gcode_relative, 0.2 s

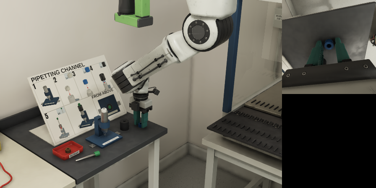R 834 -188 18, 0 0 -100, -99 -13 0, 33. Base. Camera -357 832 840, 70 -60 -40, -65 -76 0

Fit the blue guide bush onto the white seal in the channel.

G91 G1 X0.2 Y-0.7 Z-0.7 A0.0 B0.0 C0.0 S15.8
